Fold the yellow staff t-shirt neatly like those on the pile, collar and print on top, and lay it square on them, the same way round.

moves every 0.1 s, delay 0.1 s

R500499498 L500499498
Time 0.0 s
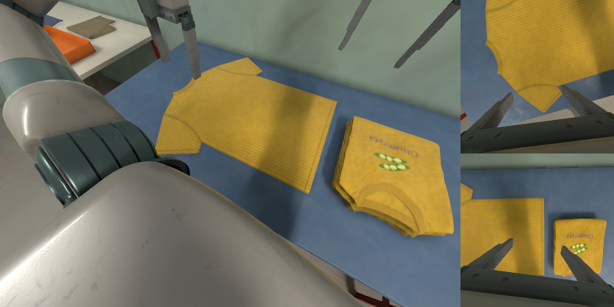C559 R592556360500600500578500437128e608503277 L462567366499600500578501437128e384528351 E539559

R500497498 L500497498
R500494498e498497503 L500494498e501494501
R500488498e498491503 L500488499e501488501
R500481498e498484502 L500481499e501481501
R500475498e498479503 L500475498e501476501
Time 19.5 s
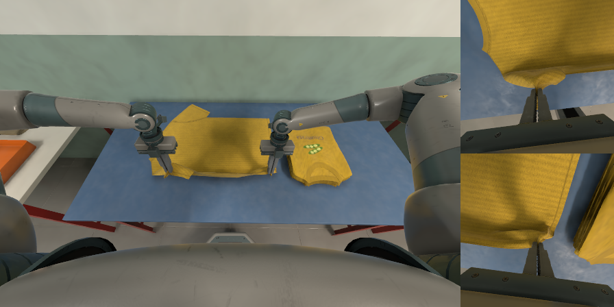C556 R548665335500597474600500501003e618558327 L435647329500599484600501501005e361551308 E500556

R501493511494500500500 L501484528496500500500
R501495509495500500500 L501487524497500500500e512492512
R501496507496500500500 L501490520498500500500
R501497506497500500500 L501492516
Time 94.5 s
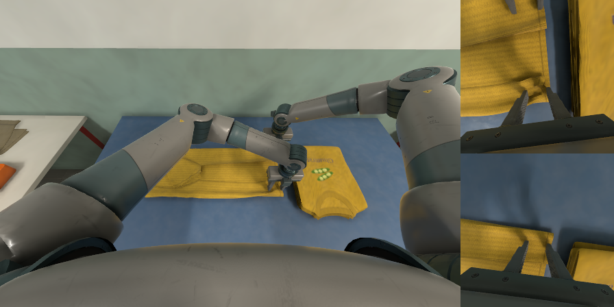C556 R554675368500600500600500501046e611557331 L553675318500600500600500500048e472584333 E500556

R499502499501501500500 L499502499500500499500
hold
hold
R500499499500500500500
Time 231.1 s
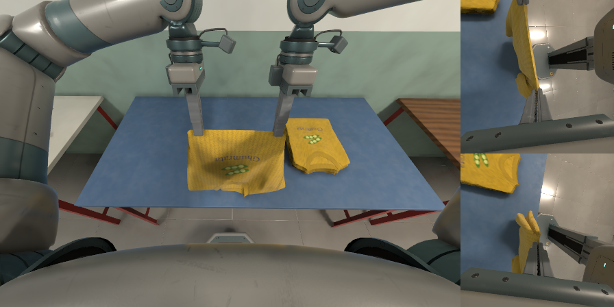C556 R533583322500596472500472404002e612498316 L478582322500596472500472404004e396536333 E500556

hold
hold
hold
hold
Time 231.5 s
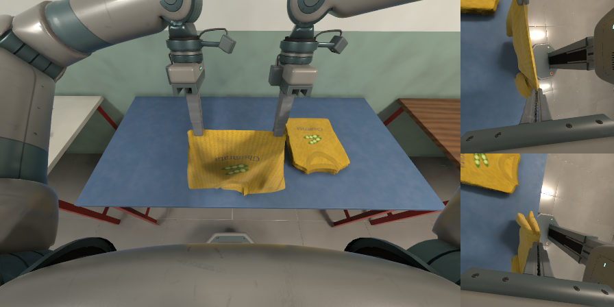C556 R533583322500596472500472404002e612498316 L478582322500596472500472404004e396536333 E500556

hold
hold
hold
hold
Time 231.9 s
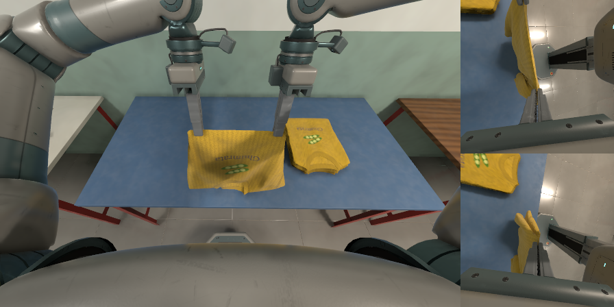C556 R533583322500596472500472404002e612498316 L478582322500596472500472404004e396536333 E500556

hold
hold
hold
hold
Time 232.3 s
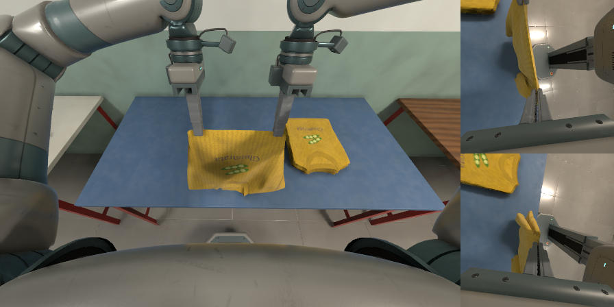C556 R533583322500596472500472404002e612498316 L478582322500596472500472404004e396536333 E500556

R499499492 L499500492
R499499485 L499500485
R498499479500500499500 L498499479
R498499477 L498499476
R498499475 L498499474
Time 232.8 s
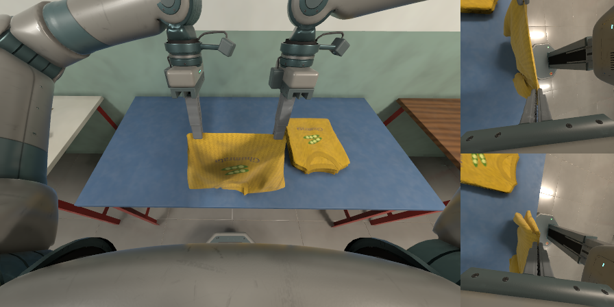C556 R533583319500596473500473404002e612498315 L478583319500596472500472404004e395536333 E500556

R498499475 L498500474
R498500473e500494496 L498500473
R498500472 L498500472500499500500
R498500471 L497500470
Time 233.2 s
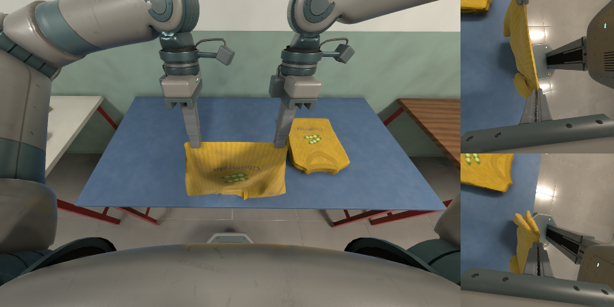C556 R532583311500596473500473404002e612496314 L478583311500596472500472404004e395535333 E500556

R497500470 L497500469
R497501469 L497501468
R497503469500499500500 L498503468
R498511468e494497502 L498511468
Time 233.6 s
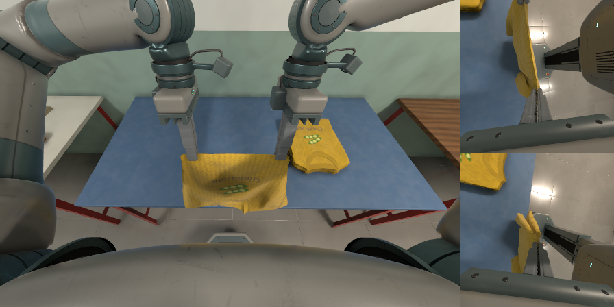C556 R531583302500596473500473404002e612494313 L477583302500596473501473404004e394534332 E500556

R498521468e491500506 L498521468
R498534471e487507514 L497534472
R498543478e484515521 L497543479
R497550492e484524527 L497551492
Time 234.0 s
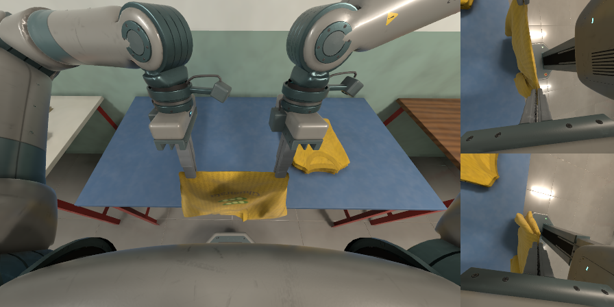C556 R531589293501596473501473404002e609493314 L476589292500596473501473404004e396536333 E500556

R497553507e486531528 L498553506
R498549521e491534525 L498549521
R499542532e497534520 L499542533
R500533545e502531515 L499533545
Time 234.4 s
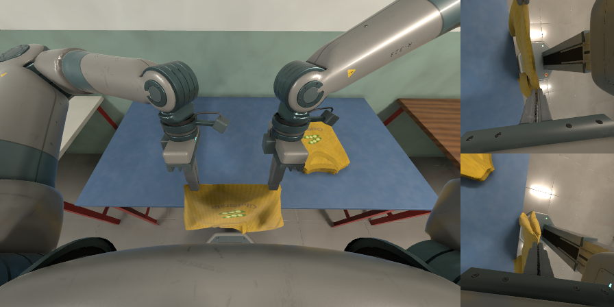C556 R530606293501596472501472404002e604502323 L476606292500596472501472404004e394549334 E500556

R500528555e503528512 L499528555
R500526562e503526511 L499526561
R500528564e499526512 L499527564
R501531562e496527513 L499530562
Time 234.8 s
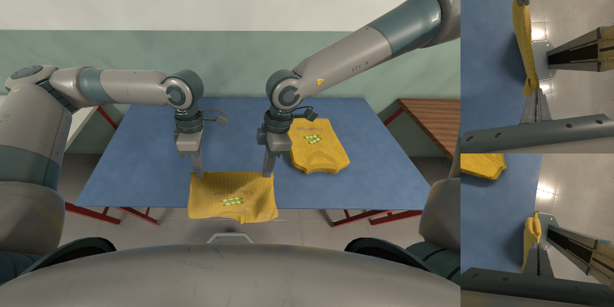C556 R529616309500596472501472404002e604511327 L475616309500596471501471404004e391557332 E500556

R500534559 L499534560502500500500
R501537555502500500500 L499537556
R500539553 L499539554503500500500e508516502
R500539551 L499539552
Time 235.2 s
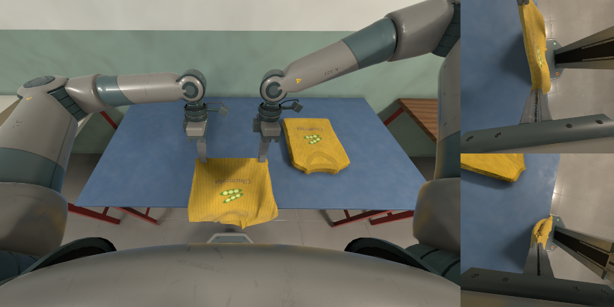C556 R530627329501596472501472404002e602521331 L475627328500596471501471404004e392563331 E500556

R500539550502500500500 L500539551
R500538548 L500538549
R500537546502500500500e482532512 L500536547
R500535544e480529511 L500534544
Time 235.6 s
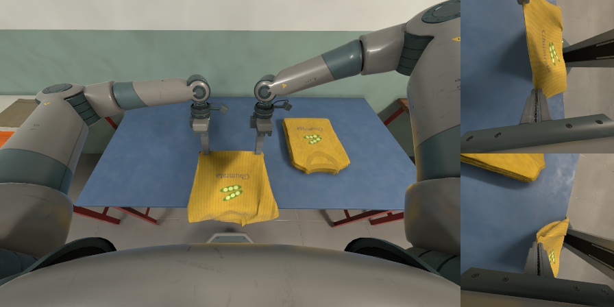C556 R529640345500596473501473404002e598532336 L475640345500596472501472404004e395569332 E500556

R499533542e480531510 L500532542
R500531539e480531509 L500531539
R500530537 L500529537
R500528534 L500528534
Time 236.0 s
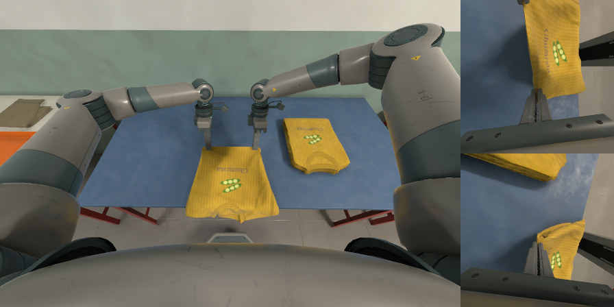C556 R529651359500596473501473404002e592542339 L475651359500596473501473404004e402574334 E500556

R500526531 L499526532502500500500
R500523528 L500523529
R500521526 L500521527
R500519524 L500519523
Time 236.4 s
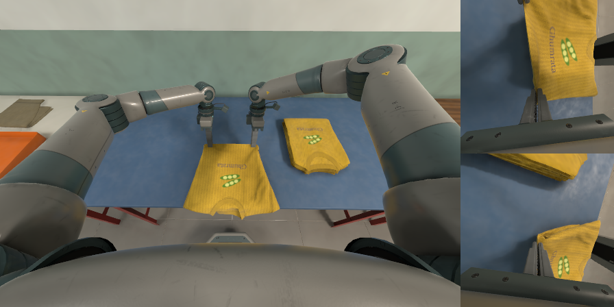C556 R529661370500596473501473404002e585552341 L475661370500596473501473404004e409578335 E500556

R500517522 L499518522
R500516519 L500516520
R500515517 L500514518
R500513516 L500513516
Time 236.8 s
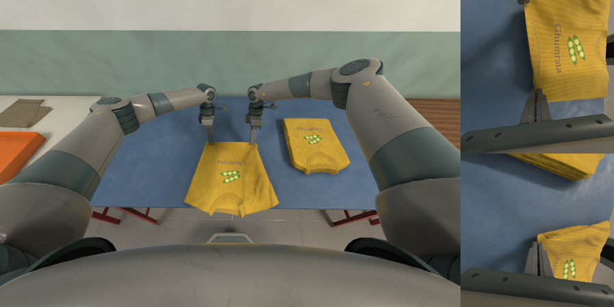C556 R529667378500596473501473404002e580559342 L475667377500596474501474404004e416581336 E500556

R500512515 L500512514
R500511514 L500511513
R500510512 L500510512
R500507508 L500506509
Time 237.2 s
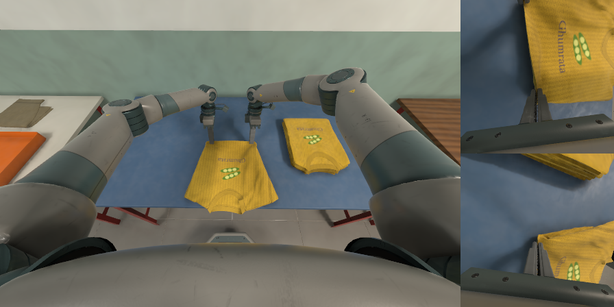C556 R529671383500596473501473404002e575564342 L475671383500596474501474404004e422583336 E500556

hold
R500500500501500500500 L500500501
hold
hold
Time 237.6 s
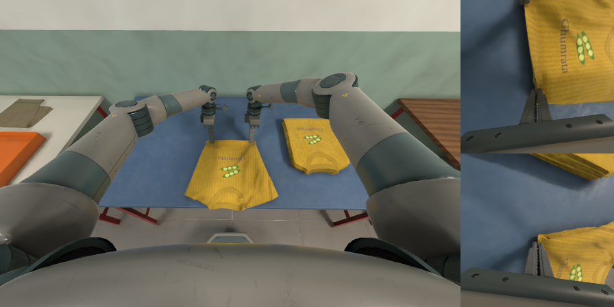C556 R529673386500597474501474403002e573567342 L475673385500597474501474403004e425584337 E500556

R500499499
hold
L500499498
R500500497500501500500 L500500496
R500501495 L500501494500501499500
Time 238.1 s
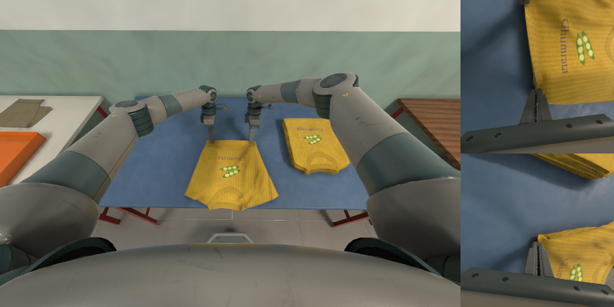C556 R529673386500597474501474403002e573567342 L475673385500597474501474403004e425584337 E500556

R500502493 L500502492
R500502491 L500503490
R500503488 L499503488
R500503486 L499504487e494501499
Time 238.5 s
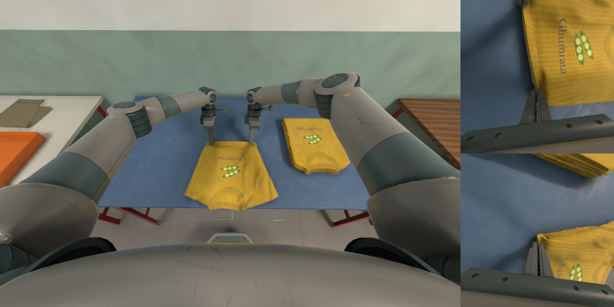C556 R529674384500597474500474403002e574567342 L475674383501597474500474403004e423585336 E500556

R501503485 L499503486
R500502486 L500502486
R500501488 L500502487
R500500489 L500501489
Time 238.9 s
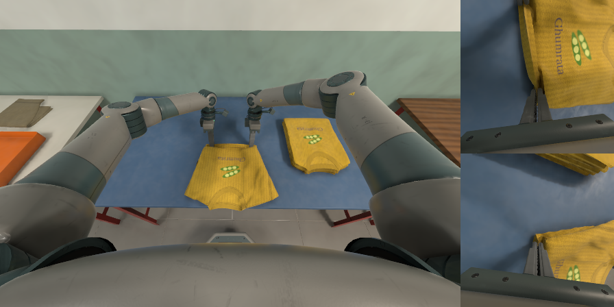C556 R529675380500597474500474403002e577565341 L475675379501597474500474403004e419584336 E500556

R501500492e499497500 L500501491
R501499494e497498501 L500500493
R500499496e497499500
Re497504500
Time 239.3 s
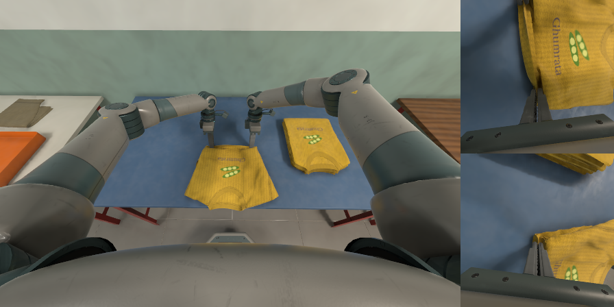C556 R529676377500597474500474403002e578564341 L475675377501597474500474403004e417585335 E500556

hold
hold
hold
hold
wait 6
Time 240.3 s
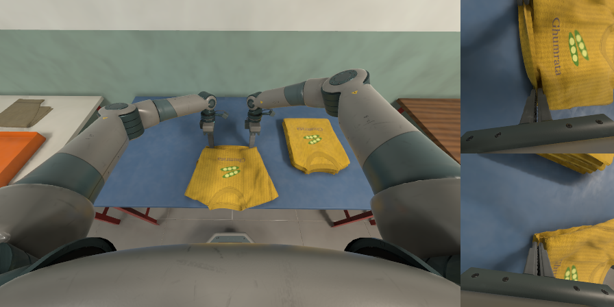C556 R529676377500597474500474403002e578564341 L475676377501597474500474403004e417585335 E500556

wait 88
R501499499500500500522 L500500498500500500520
hold
hold
hold
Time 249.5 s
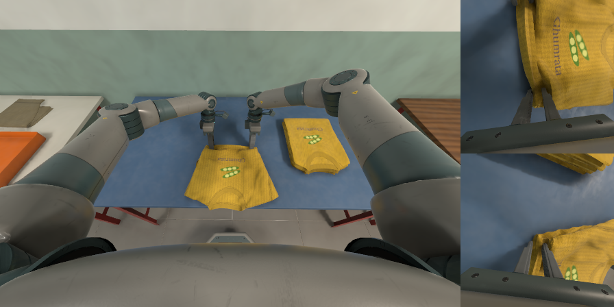C556 R529676377500597474500474403024e578564341 L475676376501597474500474403024e417585335 E500556

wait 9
R500494500501500500500 L500494501501500501500
R499490502502500500503 L500490503502500501503
R500485504502500500503 L500485504502500501503
R500483504503500500500 L500483504503499500500
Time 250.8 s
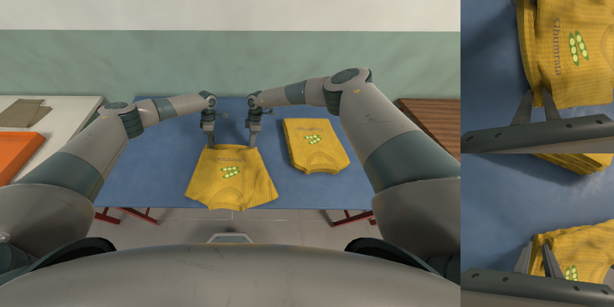C556 R529674378500597475500475403027e579563341 L475674377500597475500475403027e417584335 E500556

R500482504503499500500 L500482504503499500500
R500482502503499500500 L499482503503500500500
R500485500503499500500 L499484501503500500500
R500486497504500500503 L498486498503500500503
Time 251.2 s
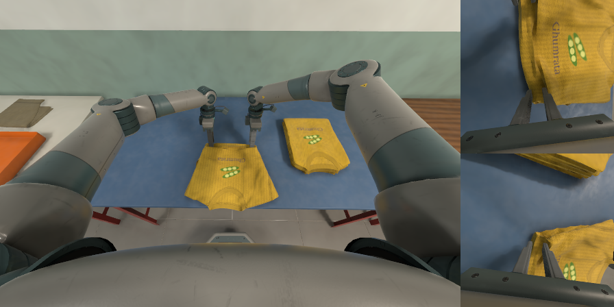C556 R529669379500598478501478402027e580559342 L475669379500598478501478402027e415581336 E500556

R501488491 L497488493504500500500
R502489484504500500500 L496489486
R505489474504500500500 L494489476504500500500
R505489464504500500503 L492489467504500500503
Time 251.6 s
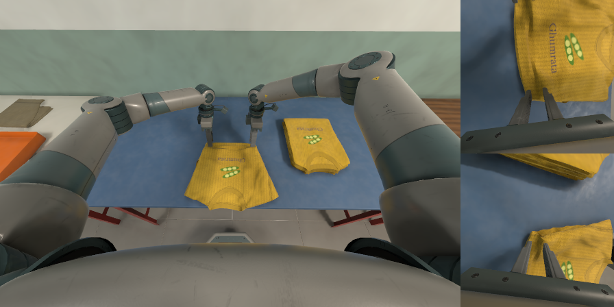C556 R529665376500598482501482402030e584554341 L474665376500598482501482402030e410579335 E500556

R508490454504500500500e530486492 L489490457504500500500e465495489
R508491447504500500500e531488490 L488491449504500500500e476496493
R510493441504500500500e532491489 L487492443504500500500e463498484
R510494439504500500503e534500488 L487494440504500500503e463500482
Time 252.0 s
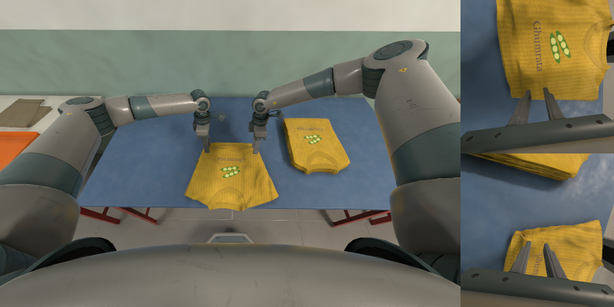C556 R532662362500599487501487401033e593548339 L470662363499599487501487401033e399577331 E500556

R509496441504500500500e531503488 L486496440504500500500
R508498445504500500500 L486498444503500500500
R508500449503500500500 L487500448503500500500
R507503450503500500500e518511492 L487503452502500500500
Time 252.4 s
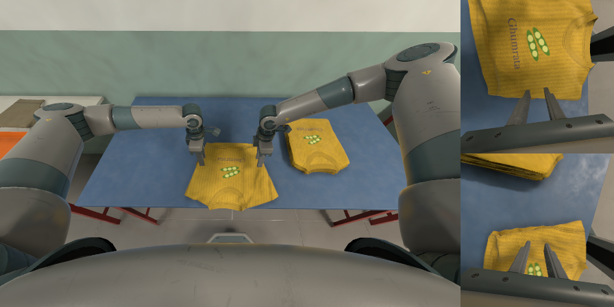C556 R535662344500600493501493400036e603547335 L466662345499600493501493400036e387578326 E500556

R507505453 L488505455502500500500
R507507455502500500500 L489506458502500500500
R507508459502500500500 L489507460502500500500
R506509461502500500500e510521494 L490508463502500500500
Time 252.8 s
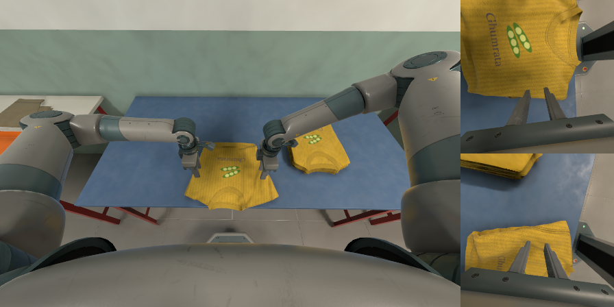C556 R537663329500600496501496400036e609550333 L462663331500600496501496400036e380579320 E500556

R505509465502500500500 L491509466502500500500
R505509469502500500500 L492509470502500500500
R504508473 L493509474
R504508475501500500500 L493508476501500500500
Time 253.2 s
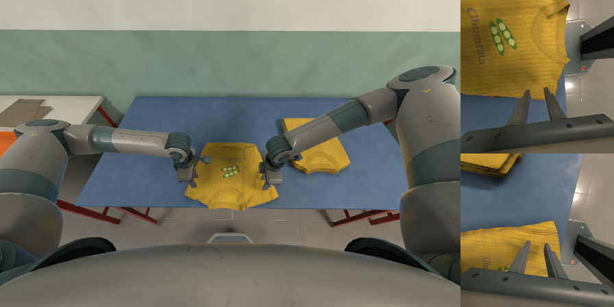C556 R539666319500600498501498400036e612556331 L459666321500600498501498400036e376583316 E500556

R503507478501500500500 L494507480501500500500
R503506481e506519494 L495507482501500500500
R503506483501500500500e508522492 L496506484
R502505485e510522491 L497505486501500500500
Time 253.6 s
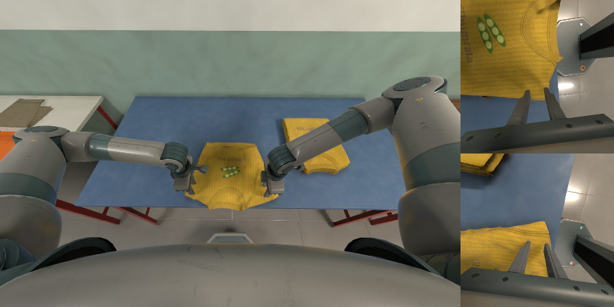C556 R540669312500600499501499400036e613562330 L457668314500600499501499400036e374586313 E500556

R502504489501500500500e506515494 L498503490
hold
hold
R500499499
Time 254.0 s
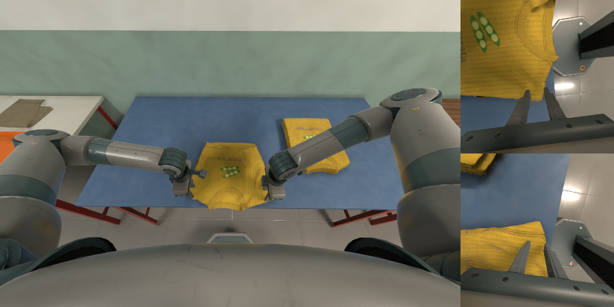C556 R541670309500600500501500400036e615568328 L456670312500600500501500400036e373587311 E500556

hold
hold
L500499499
hold
R501500499 L500500499
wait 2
R500501499 L501500500
R500502499 L501502500
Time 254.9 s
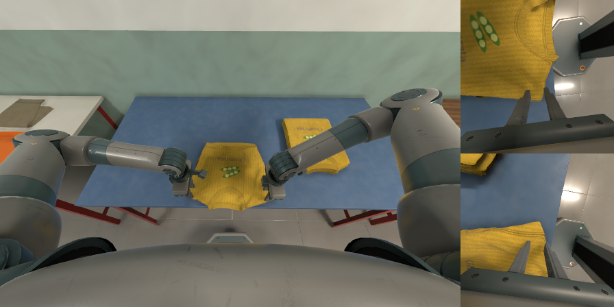C556 R541670309500600500501500400036e615568328 L456670312500600500501500400036e373588311 E500556

R500504499 L500504501
R500505499 L500505501
R500506499 L500506501
R500507500 L500507500
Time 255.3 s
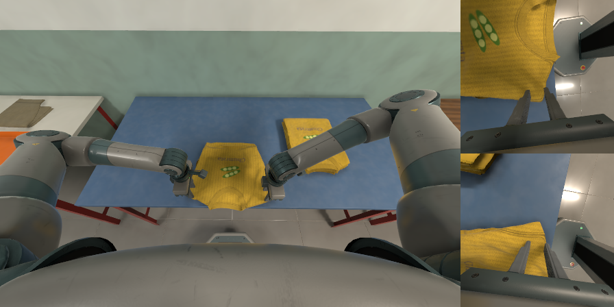C556 R541672309500600500501500400036e615569327 L456671312500600500501500400036e373588311 E500556

R500507500 L500507501
R500507500 L500507501
R500506500 L500506501
R500506499 L500506500
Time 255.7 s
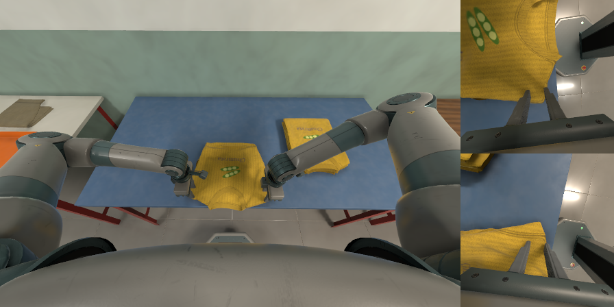C556 R541674309500600500501500400036e615571327 L456674313500600500501500400036e373589311 E500556

R500505499 L500506500
R500504499 L500505500
R500502499500501501500
hold
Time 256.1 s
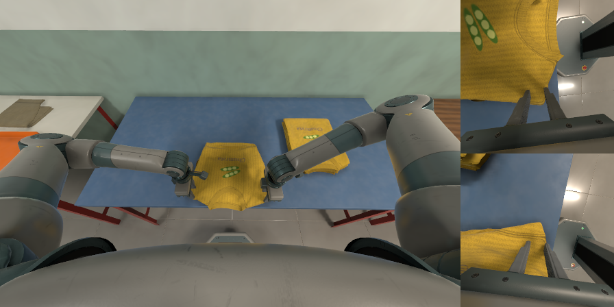C556 R541676309500600500501500400036e615572327 L456676313500600500501500400036e374590310 E500556

hold
R501500499500500500500
hold
hold
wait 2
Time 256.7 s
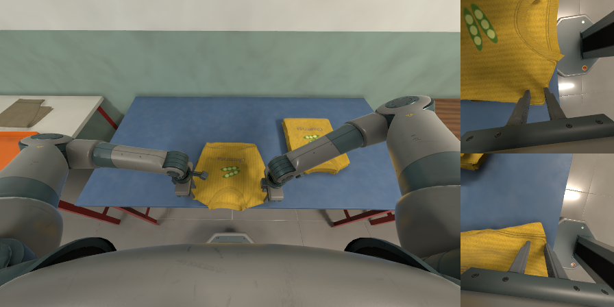C556 R541676309500600500501500400036e615572326 L456676313500600500501500400036e374590310 E500556

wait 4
R500500500 L500500500
R500501499 L500501500
R500502499 L500502499
R500503499 L501502499
L501503499
R500502499 L500503499
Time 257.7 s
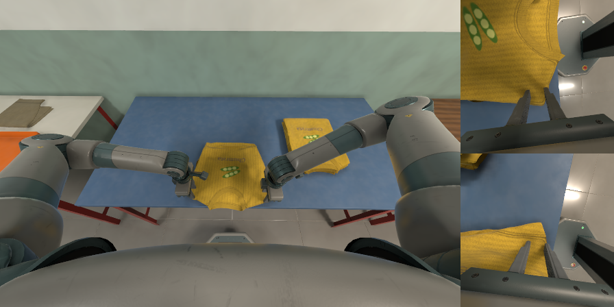C556 R541677309500600500500500400036e615573326 L457677313500600500501500400036e374591310 E500556

R500502499 L500503499
L500502499
L500503499
R500501499
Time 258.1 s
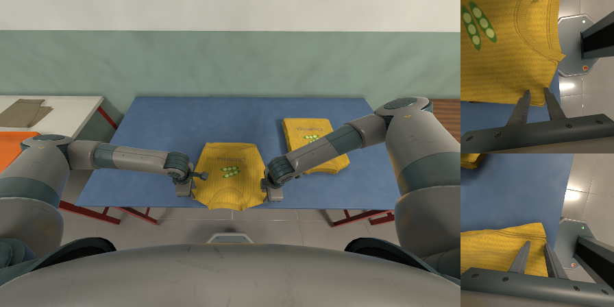C556 R541678309500600500501500400036e615573326 L457678313500600500501500400036e374591310 E500556

L500502499
R500502499
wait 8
R500501499499500500495 L500502499500501500496
R500501500
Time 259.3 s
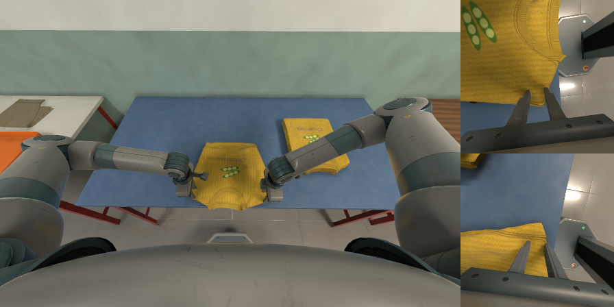C556 R541678310500600501500501400036e615574327 L457678314500600501501501400036e374592310 E500556

R500502501499500500493 L500502500500500500493
R500502501 L500501501
R500502501500500500496 L500502502499500501495
R500501502 L499502502
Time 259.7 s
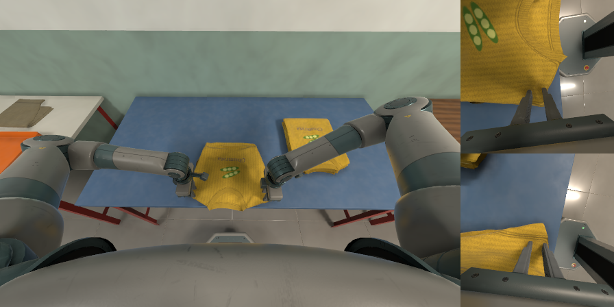C556 R541678310500600500500500400026e615573326 L457678314500600501501501400026e374592310 E500556

R500501502500500500494 L499502503499500500495
R500502503 L499502503
R500502503499500500495 L499502503500500500494
R500502503 L500502504
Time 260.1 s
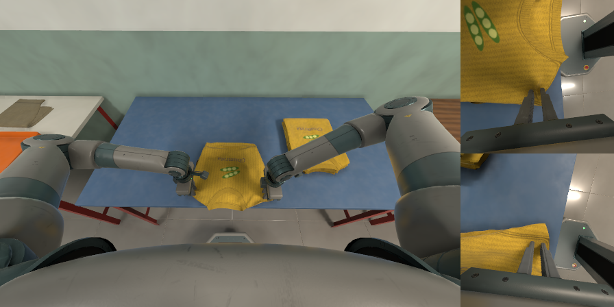C556 R541678311500600501501501400016e615573327 L457678315500600500500500400017e374591310 E500556

R500501503499500500496 L500502504500500500496
R500502504 L500501504
R500502503500500500497 L500501504500500500497
R501502503
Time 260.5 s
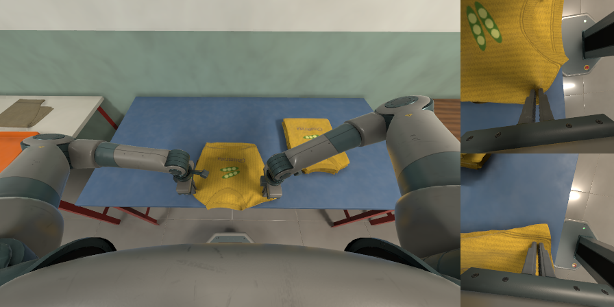C556 R541678312500600500501500400006e615572327 L457678316500600500500500400008e374591311 E500556

R501501501500500500506 L499502502
hold
hold
R500502500 L500501501500499500507
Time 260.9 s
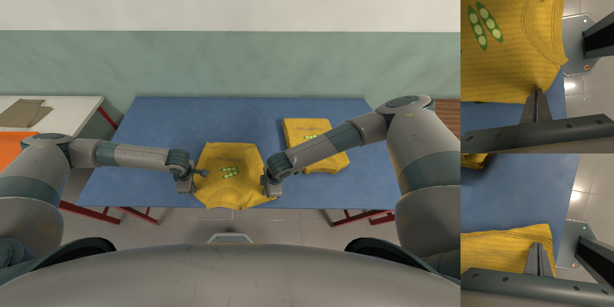C556 R541678313500600500501500400001e615572327 L457678317500600500500500400005e374591311 E500556

L500501501500499500490
hold
hold
L500502500
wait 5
L500501500
hold
hold
L500502500
hold
hold
